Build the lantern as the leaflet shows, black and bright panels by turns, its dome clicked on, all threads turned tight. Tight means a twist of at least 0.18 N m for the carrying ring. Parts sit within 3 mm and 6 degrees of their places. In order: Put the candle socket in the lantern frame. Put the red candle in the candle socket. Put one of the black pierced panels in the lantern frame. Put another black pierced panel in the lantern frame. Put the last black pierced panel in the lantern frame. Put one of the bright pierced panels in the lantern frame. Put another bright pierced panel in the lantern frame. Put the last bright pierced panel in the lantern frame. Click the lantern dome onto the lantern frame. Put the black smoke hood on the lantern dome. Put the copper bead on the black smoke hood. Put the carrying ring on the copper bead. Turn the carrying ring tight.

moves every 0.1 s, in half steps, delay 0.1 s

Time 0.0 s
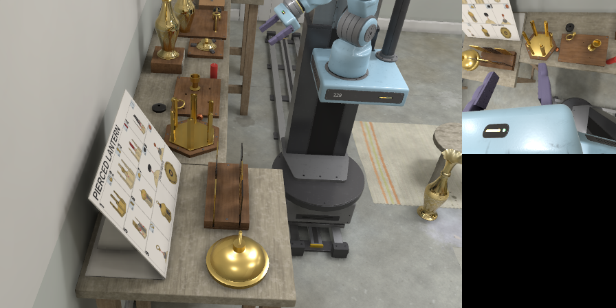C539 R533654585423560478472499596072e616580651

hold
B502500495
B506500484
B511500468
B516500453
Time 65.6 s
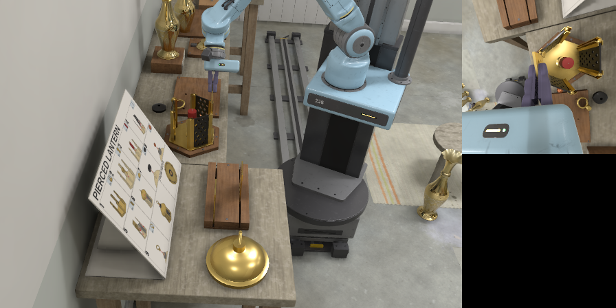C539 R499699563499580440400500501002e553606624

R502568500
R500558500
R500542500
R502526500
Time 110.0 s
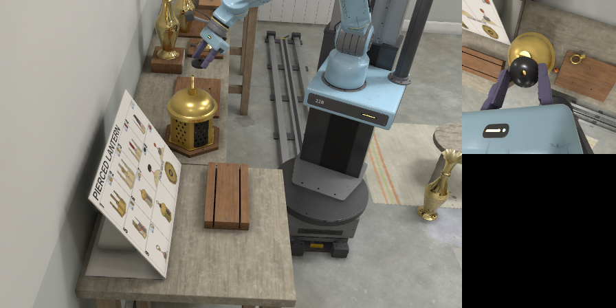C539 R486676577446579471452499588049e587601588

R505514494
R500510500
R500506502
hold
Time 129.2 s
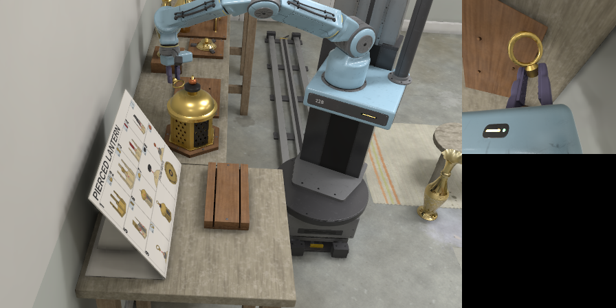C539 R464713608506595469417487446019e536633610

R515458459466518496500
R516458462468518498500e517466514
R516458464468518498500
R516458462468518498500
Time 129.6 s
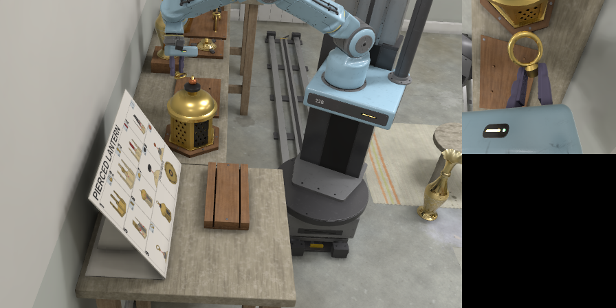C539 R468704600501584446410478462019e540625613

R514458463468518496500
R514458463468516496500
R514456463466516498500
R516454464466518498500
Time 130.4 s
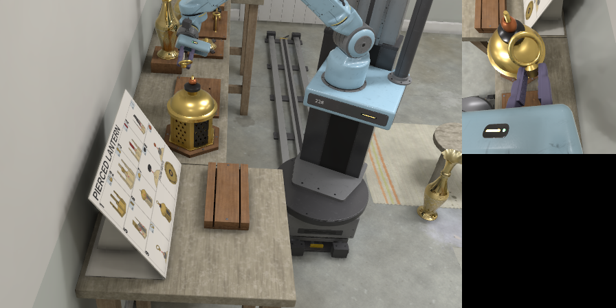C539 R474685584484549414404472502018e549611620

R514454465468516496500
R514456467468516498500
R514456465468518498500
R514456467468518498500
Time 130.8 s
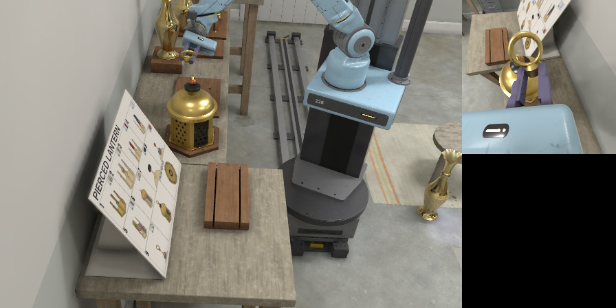C539 R477675576473527408405477521018e553606622

R514456469468518498500
R514458469468518498500
R514464469468518498500
R511480473468518498500
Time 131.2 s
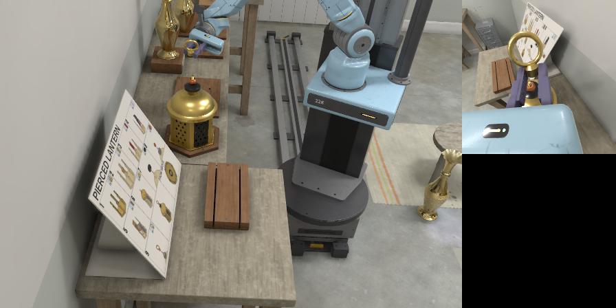C539 R480665569460505409409486539018e557603623

R508520483468518498500
R503556492472516499500
R498566498478512500500
R498556500486506498500
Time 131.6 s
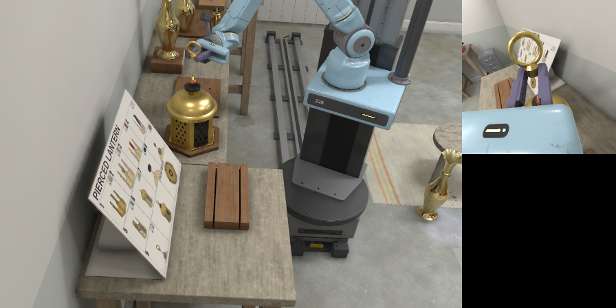C539 R482670566449488415414496551018e551608622

R500540500492502499500
R500522500
R500510500
R500504500
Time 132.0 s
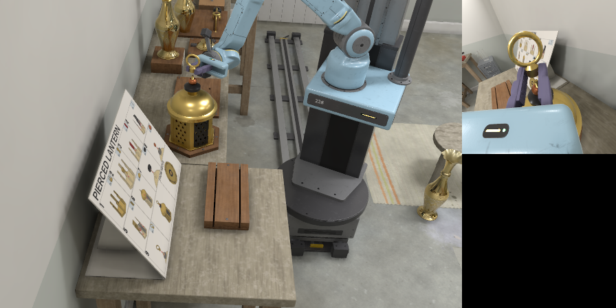C539 R481679566447482417416500554019e544615622

hold
hold
R500506500
R500514502502500500500
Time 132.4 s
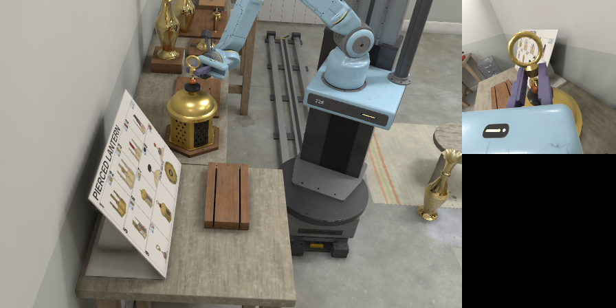C539 R481679566447482417416500554019e544616622

R498516502
R500514500
R500514500
R500514500500504500500
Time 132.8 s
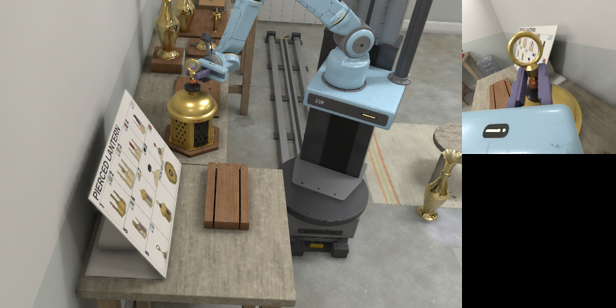C539 R481683566447483417416500554019e542618622

R500508502500516500500
R500504504500528500500
R500504504500532500500
R500504504500534500500
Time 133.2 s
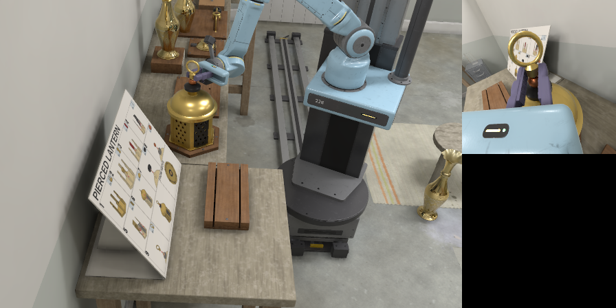C539 R481684566436482426424500566018e543618620

R500504504502534500500
R500504504502530500500
R500504504502518498500
hold
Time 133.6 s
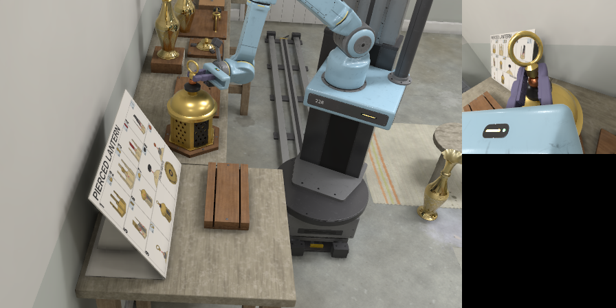C539 R482684567420482442441500581018e545617616

R500504502500502500500
hold
hold
R500504502502502500511
hold
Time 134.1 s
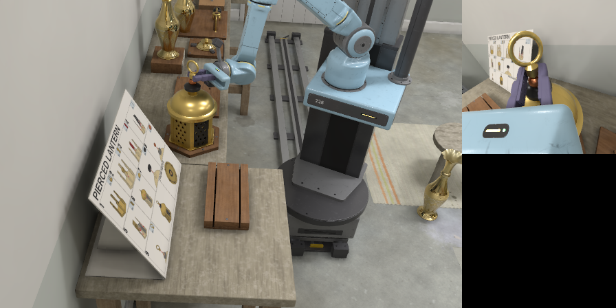C539 R482684567420482443442500582018e545617615

hold
hold
R502500502
R511500513
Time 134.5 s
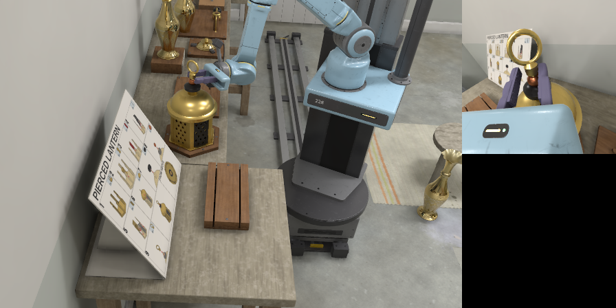C539 R482684567419483444443499582030e545617615

R520492522500500498500
R520462520507500489500e544444519
R515434512514500479500
R515434508519500474500
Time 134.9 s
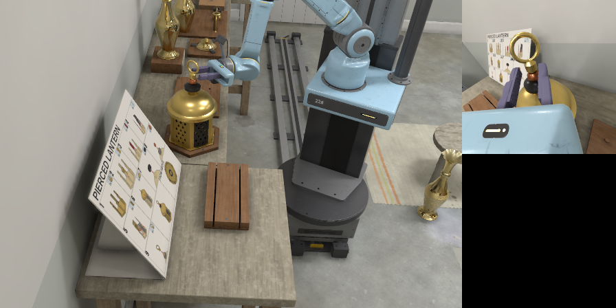C539 R484681570419487443443500582030e549611618

R513456506519500470500
R517478508522500468500
R519492508521500470500
R511500505512500481500e538480500
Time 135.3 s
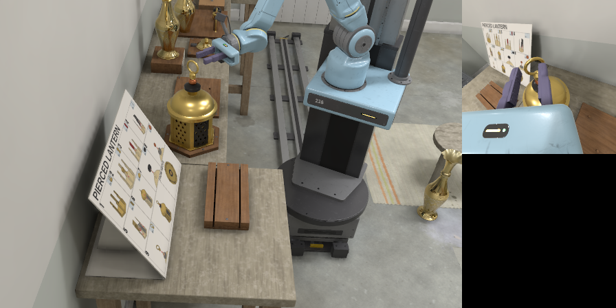C539 R488670572419513443442499582030e569595621

Re520494480
Re513500471
Re514502469
Re514502469
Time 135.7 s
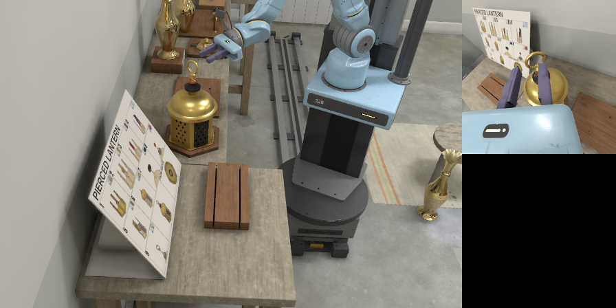C539 R490670573420522444442500582030e575592618

Re514504467
Re514504467
Re514504467
Re514506467
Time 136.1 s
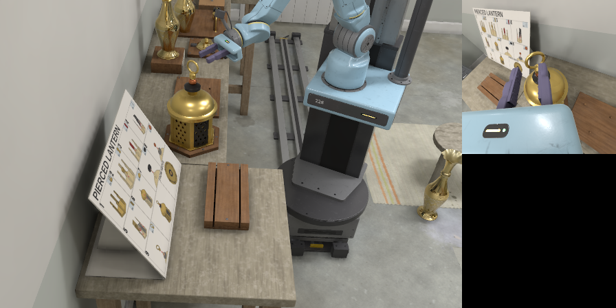C539 R490670573420522444442500582030e579593609

R500502500e514508465
Re514508463
Re514510463
Re514512461
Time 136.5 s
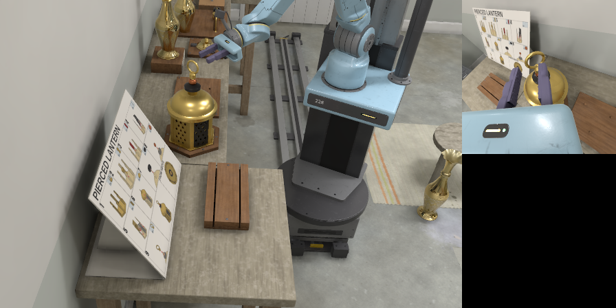C539 R490670573420522444442500582030e581595604

Re515514459
R500500500e515514459
Re515516459
Re515520457
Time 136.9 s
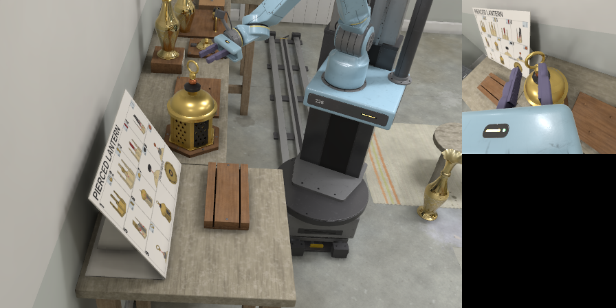C539 R490670573420522444442500582030e585599593

Re515522455
Re515524455
Re515528453
Re514532451
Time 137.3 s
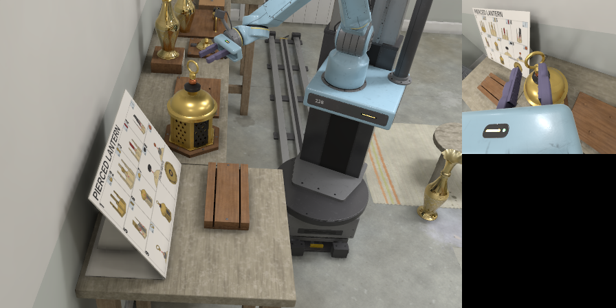C539 R490670573420522444442500582030e587602586

R500500500500500498513e513532453
R506500503507500489500e521514474
R515500506515500477500
R523500511519502472500
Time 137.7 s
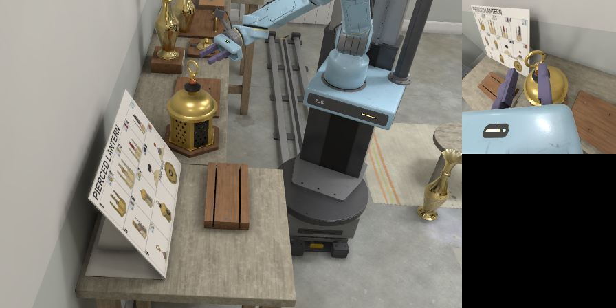C539 R491670573422529445442500581043e593606578

R525502511521500470500
R525502509522500468500
R523500511522500468500e525472527
R519500508521500470500e519490506
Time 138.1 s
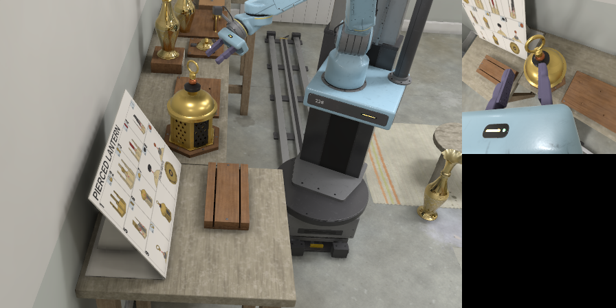C539 R495670575430551451442500582043e598600583

R513500506522500468500e510498499
R504500498522500468500
R491500495521500470500
R483500490524500468500
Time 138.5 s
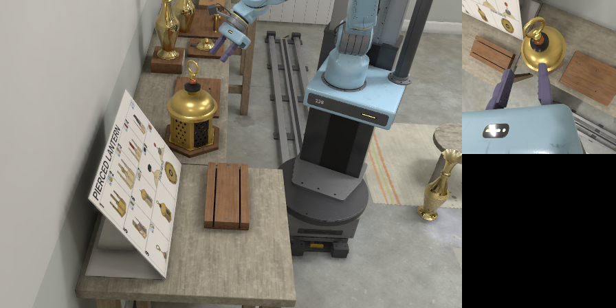C539 R498670576444573460442500582043e600599584

R483498488524500468500
R483498490522500468500
R481498490522500468500
R481496490522500468500
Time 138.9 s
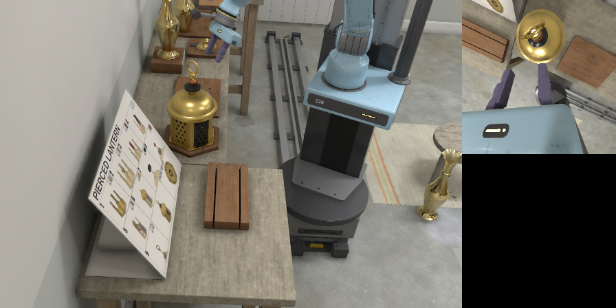C539 R494670573463589474442500581043e592605580

R483496488521502470500
R483496490519502470500
R483496488519500470500
R487510494517500476500
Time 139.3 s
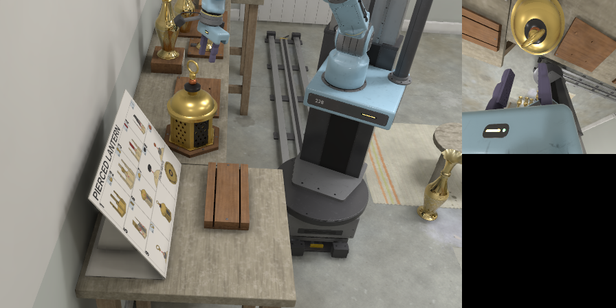C539 R490669571489599492442500582043e575614580

R496532498512500483500
R500536498507500491500
R500524500
R500512500
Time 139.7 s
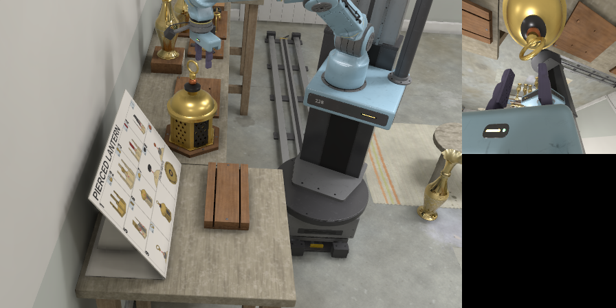C539 R489674570500600500442500582043e570618579

R500506500
hold
hold
R502502484
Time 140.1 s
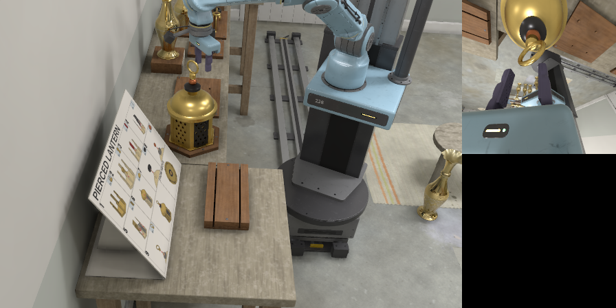C539 R489676570500600500442500582043e570619578

R504502468
R504502462
R504502466
R494502465
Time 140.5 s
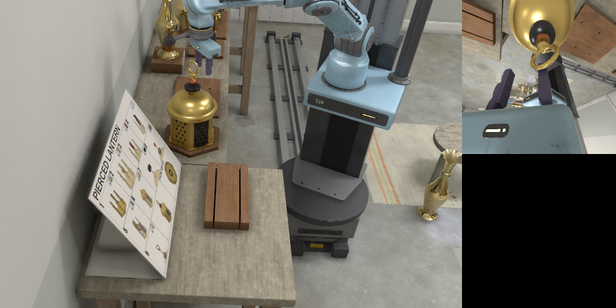C539 R489676564500600500442499582043e570621576

R480500466
R464500482
R458500499
R464502520500502500500
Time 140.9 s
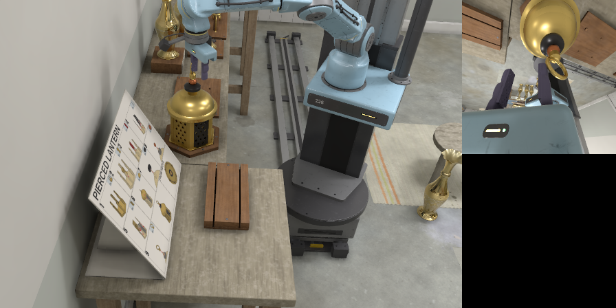C539 R484676559500600500442500582043e562626578

R474502533
R491502541
R507500543
R526498533
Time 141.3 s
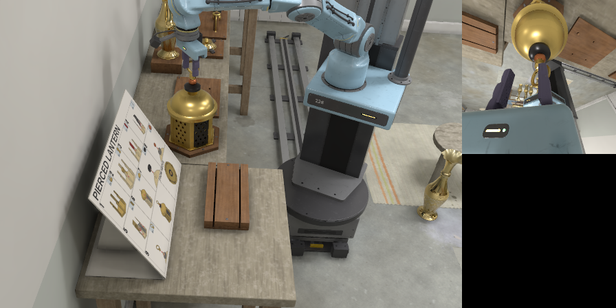C539 R480676564500600500443500582043e560626580

R538500518
R542500499
R536500480
R524500466
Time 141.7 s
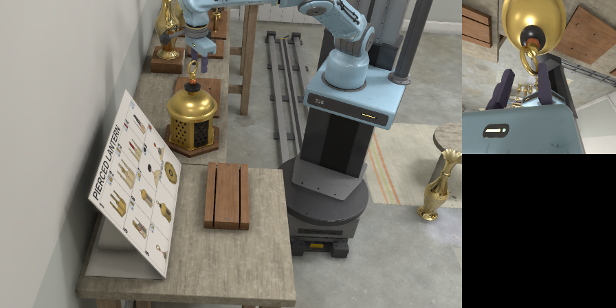C539 R487676569499600500443500582043e568620578

R509500457
R491502459500502498500
R474502467
R461500486
